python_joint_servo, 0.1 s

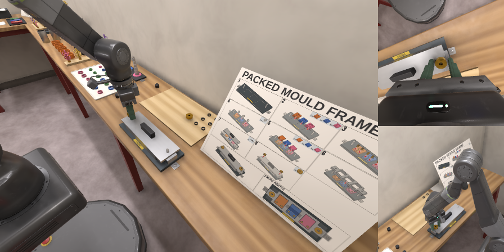R joints -11 34 108 0 37 -146, 449 6 60, 0 0 -100, 40 92 0, 36. Torso joints 437. Camera 193 -479 482, 57 44 -69, 63 -78 2
arm.servo_j([-0.184, 0.601, 1.887, -0.006, 0.651, -2.544])
arm.gripper.move(0.036)
torso.move(0.437)

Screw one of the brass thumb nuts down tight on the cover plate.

arm.servo_j([-0.183, 0.599, 1.888, -0.004, 0.650, -2.546])
arm.gripper.move(0.000)
